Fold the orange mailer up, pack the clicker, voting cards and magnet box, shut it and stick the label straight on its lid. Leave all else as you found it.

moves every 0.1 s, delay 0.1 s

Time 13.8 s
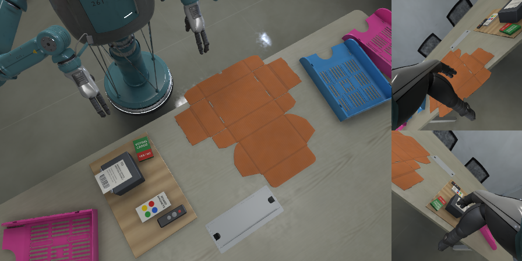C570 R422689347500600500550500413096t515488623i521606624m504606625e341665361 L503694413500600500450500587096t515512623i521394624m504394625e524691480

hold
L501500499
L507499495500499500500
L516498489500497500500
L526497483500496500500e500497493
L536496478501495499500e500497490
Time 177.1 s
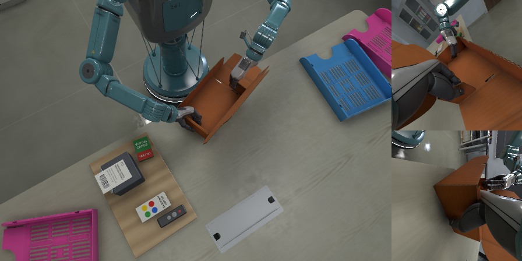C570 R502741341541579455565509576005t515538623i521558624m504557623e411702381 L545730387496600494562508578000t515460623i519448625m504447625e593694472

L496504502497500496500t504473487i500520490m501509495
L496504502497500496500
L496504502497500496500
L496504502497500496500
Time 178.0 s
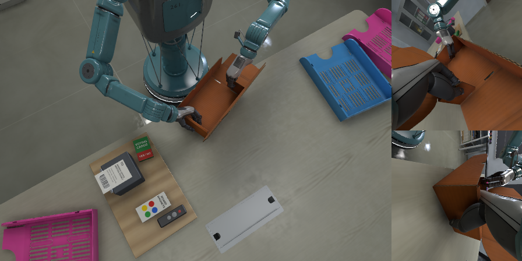C570 R502741341541580455565509576005t515538623i521558624m504558623e411702381 L543731388504599487563507578000t515460623i520449625m504448624e593696473

L500506499
L500508499
L501508499
hold
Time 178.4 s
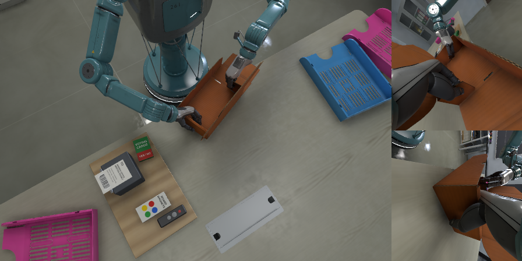C570 R502741341541579455565509576005t515538623i521558624m504558623e411702381 L543733388504599487563508578000t515460623i520448625m504448624e592696474

Lt503473487m500507497
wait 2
L502504499t501486495i500510496m501504499
L501503499t501500500i500501500m501500500
L500502499t500501500i500499500m500499500
L500501499t500501500i500499500m500498500
Lt500501499i500498499m500498499
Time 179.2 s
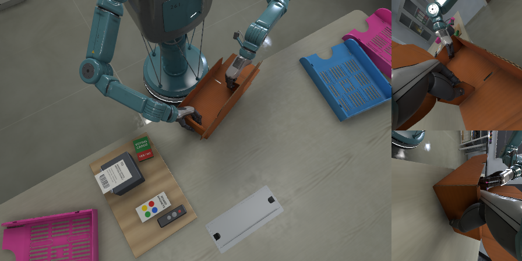C570 R502741341541580455565509576005t515538623i521558624m504558623e411702381 L543733388504599487563507578001t516462624i520447626m504447625e592696473

Lt500502499i500498499m500497499
L499500499t500509500i500489499m500491500
L499497499t500515501i500484500m500486501
L499478499t500518501i501481501m500485501
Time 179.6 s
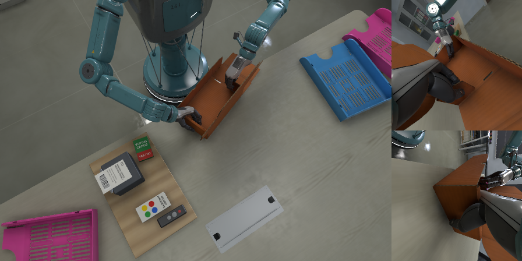C570 R502741341541579455565509576005t515538623i521559624m504558623e411702381 L542732388504599487563507578013t516468623i520440624m504440624e592696473

L497461496501499501500t500515501i501484501m500484501e504479489
L490461488504494504500
L482472479507489507500m500493500
L476484469507490505500
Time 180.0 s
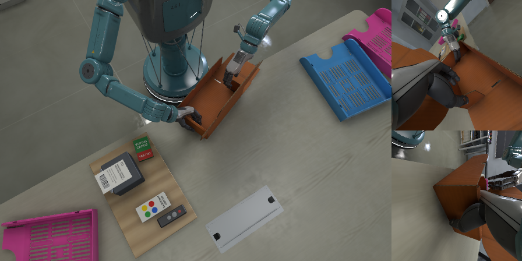C570 R502741341541579455565509576005t515538623i521558624m504558623e411702381 L539719385501600491558507582048t515485625i521421625m504422625e590689465

L472492462504494502500
L470497457502496500500
L469500455501497499500
L468501454501497499500e452482465
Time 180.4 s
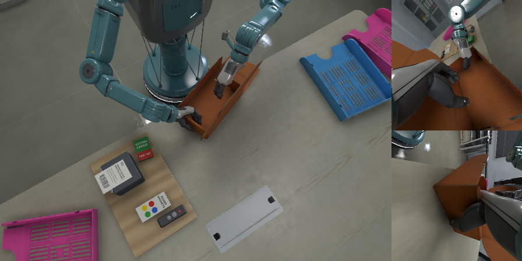C570 R502741341541579455565509576005t515538623i521558624m504558623e411702381 L527715369498600498550503587050t515486625i521421625m504421625e574684448

L468502455501498499500e450474468
L472503460501498499500e451472474
L478506467500498499500e453477480
L485509475e459485488
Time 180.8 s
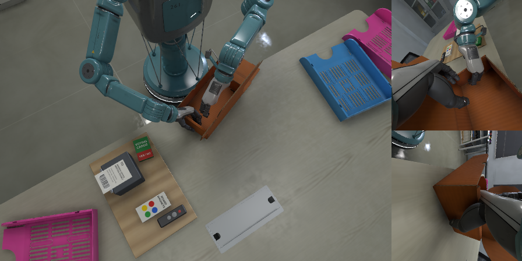C570 R502741341541579455565509576005t515538623i521558624m504558623e411702381 L515716351499600501547500588050t515486625i521421625m504421625e553673436

L490510483e468492492
L495507490
hold
hold
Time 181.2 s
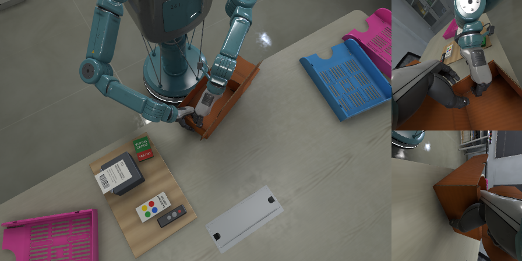C570 R502741341541579456565509576005t515538623i521559624m504558623e411702381 L511719345499600500546500589050t515486625i521421625m504421625e543671434

hold
hold
hold
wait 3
L500506499
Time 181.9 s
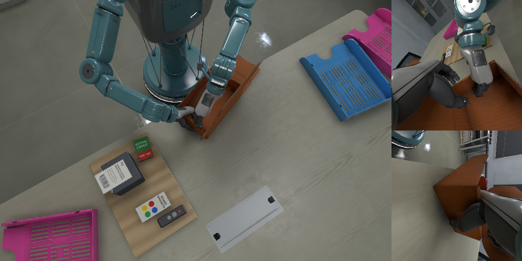C570 R502741341541579455565509576005t515538623i521559624m504558623e411702381 L511719345500600500546500589050t515486625i521421625m504421625e544671434

L500510499
L500511499
L500510499e500501500
L500510500
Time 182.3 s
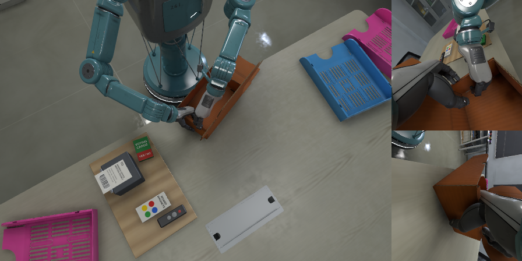C570 R502741341541579455565509576005t515538623i521559624m504558623e411702381 L511722345499600499546501589050t515486625i521421625m504422624e543672434

Rt505512496i500497500m500494497 L500512500
L501515501m500497503
L501516501
L501517502m500494504
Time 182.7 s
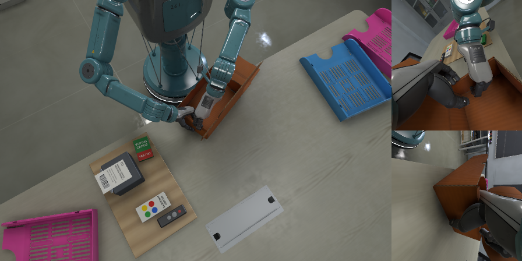C570 R502741341541579455565509576005t515538623i521558624m504558623e411702381 L511723344499600497546503589048t515486625i521421625m504425623e544672434

hold
Lm501491505
Lm501490505
Li500498500m501489505
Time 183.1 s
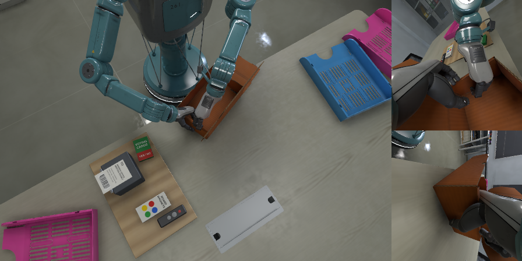C570 R502741341542579455564509576005t515538623i521558624m504557623e411702381 L510723344498600496546504589047t515486625i521422625m504425623e544673434

Lm500488505
L501516503505500499500m500487506
R500507499500499500500 L502517503507500503500i500498501m500486506
R499508499500498499500 L503517504509500507500m500485506e482499499
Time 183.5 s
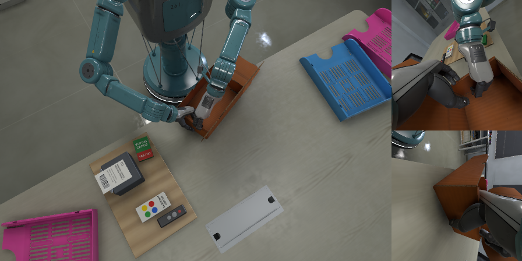C570 R502741341542579455564509576005t515538623i521558624m504557623e411702381 L511723344496600497546505589048t515486625i521420625m505425624e543673434

R499508499500497498500 L503517505508500506500i500501500e486498498
R499509498500497498500 Lm499484506e491502499
R499510498500497498500
R499511498499498498500
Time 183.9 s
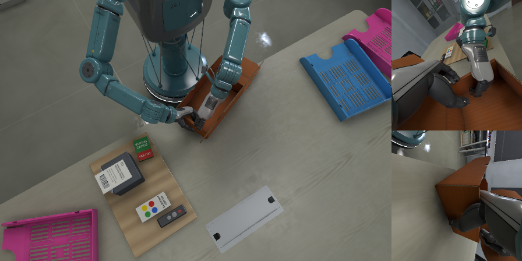C570 R502741341546577456561507579005t515537624i521558624m504557623e411702382 L511723344489599499545505589050t515486625i521420625m505420626e542671434

Lm498487504
R500511499500499500500 Lm498488503
hold
Lm497490503
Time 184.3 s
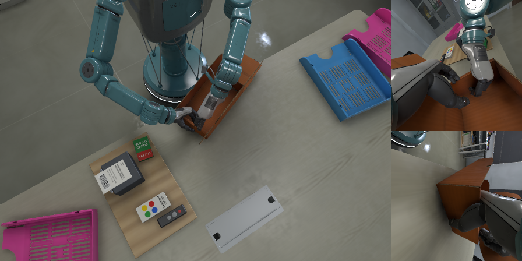C570 R502741341548576457560507579005t516537624i520558624m504556623e411703382 L511723344489599499546506589051t515486625i521421625m505418626e542671434

R500511499
hold
Rt502513495m500496498 Lm497491503
L501512503m497492503
L501505503m498492502
R500509499t501513495i500494497m501499500 L501499502m498493502
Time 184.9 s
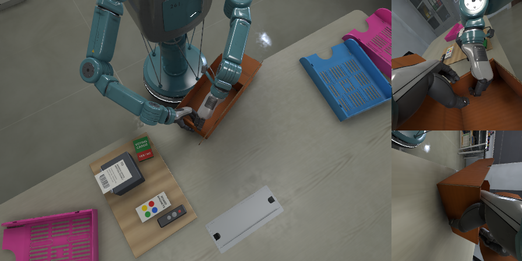C570 R502741341548576457560506580005t516537623i520558624m504556623e411703382 L511723344489599500546505589051t515486625i521421625m504418627e542671434

R500507499 L502493502504500499500
R500505500 L501485505m499496501
R500504500 L501482509m501502499
R501503500 L501488507m502507498
